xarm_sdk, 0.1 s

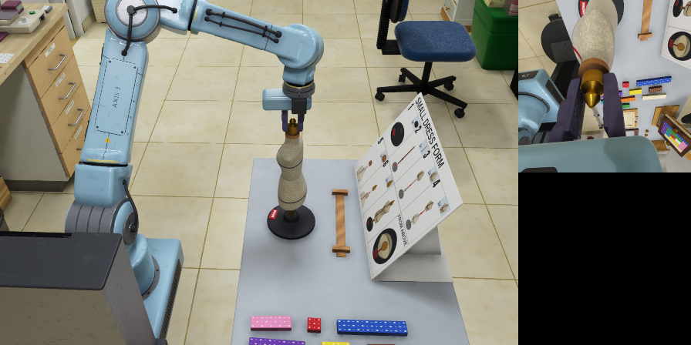R 334 -381 321, 0 0 -100, 4 -100 0, 22. Base. Camera -571 -374 971, 75 7 -66, 7 -100 -3
arm.set_servo_cartesian([334.0, -380.5, 320.8, -179.8, 0.1, 2.5])
arm.set_gripper_position(261)
base.move(0.0, 0.0, 0.0)

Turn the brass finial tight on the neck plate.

arm.set_servo_cartesian([329.6, -379.8, 321.8, -179.3, 0.4, -22.5])
arm.set_gripper_position(0)
base.move(0.1, 0.0, 0.0)
